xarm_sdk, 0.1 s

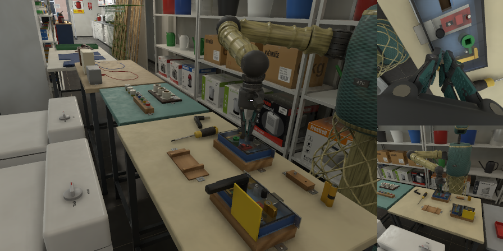R 679 -52 78, -1 -1 -100, 82 -57 0, 8. Camera 1216 625 452, -38 -83 -40, -91 41 2
arm.set_servo_cartesian([678.9, -52.0, 77.6, -179.7, 0.7, 55.1])
arm.set_gripper_position(60)

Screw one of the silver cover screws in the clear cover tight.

arm.set_servo_cartesian([674.5, -47.7, 76.4, -179.6, 1.2, 29.0])
arm.set_gripper_position(4)
